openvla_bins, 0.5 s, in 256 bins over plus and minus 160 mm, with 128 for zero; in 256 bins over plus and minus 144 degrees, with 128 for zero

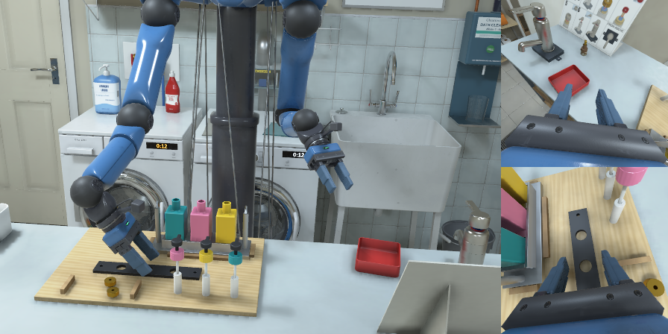R -248 230 1241, 59 77 24, -8 35 -93, 62. L 238 49 1367, 36 80 -48, -89 14 -44, 45. Base. Camera 698, 3 -94 -35

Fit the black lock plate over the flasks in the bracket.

128 135 131 128 128 128 168 128 128 128 128 128 128 123 128 128 128
